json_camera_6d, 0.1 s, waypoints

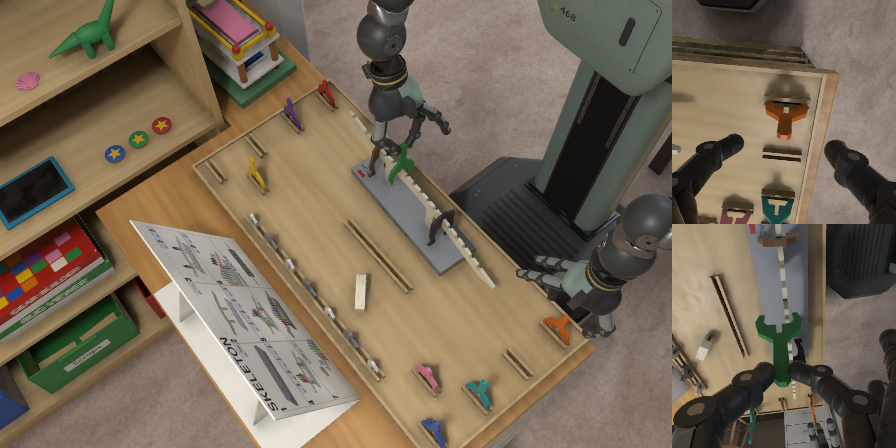R 120 -145 1235, 22 63 75, 83 -52 19, 8, tips 0 -15 144, 23 82 144, 0 11 146, -23 78 145. L 404 152 1184, -5 49 87, 61 70 -36, 66, tips 0 43 145, 23 -102 130, 0 -41 147, -23 -102 129. Base. Camera 1258, -5 -47 -88
{"right": {"position": [0.120, -0.145, 1.235], "rotation": [-0.512, -0.582, 0.632, 0.831, -0.520, 0.195], "gripper": 0.008, "thumb": [0.000, -0.015, 0.144], "index": [0.023, 0.082, 0.144], "middle": [0.000, 0.011, 0.146], "ring": [-0.023, 0.078, 0.145]}, "left": {"position": [0.404, 0.152, 1.184], "rotation": [0.790, -0.517, 0.329, 0.611, 0.704, -0.360], "gripper": 0.066, "thumb": [0.000, 0.043, 0.145], "index": [0.023, -0.102, 0.130], "middle": [0.000, -0.041, 0.147], "ring": [-0.023, -0.102, 0.129]}, "base": [0.000, 0.000, 0.000]}

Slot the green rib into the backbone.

{"right": {"position": [0.132, -0.136, 1.251], "rotation": [-0.519, -0.574, 0.633, 0.824, -0.533, 0.193], "gripper": 0.000, "thumb": [0.000, -0.004, 0.139], "index": [0.023, 0.081, 0.144], "middle": [0.000, -0.008, 0.137], "ring": [-0.023, 0.078, 0.145]}, "left": {"position": [0.403, 0.152, 1.184], "rotation": [0.790, -0.517, 0.329, 0.611, 0.704, -0.360], "gripper": 0.068, "thumb": [0.000, 0.043, 0.145], "index": [0.023, -0.102, 0.130], "middle": [0.000, -0.041, 0.147], "ring": [-0.023, -0.103, 0.129]}, "base": [0.000, 0.000, 0.000]}
